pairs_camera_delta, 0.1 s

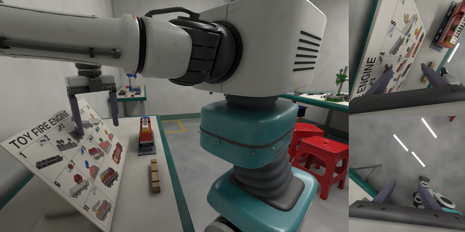R 250 -132 920, 1 95 30, 75 19 -63, 77. L -249 35 537, 2 95 31, 74 -22 64, 100. Base. Camera 395, -1 -95 -30

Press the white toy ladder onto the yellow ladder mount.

R: position x=+0 y=+0 z=+0 | L: position x=-5 y=+3 z=-8 rotation rx=-1.0 ry=-1.0 rz=-0.5 grip=+1 | base forward=+0 left=+0 turn_left=+0.0
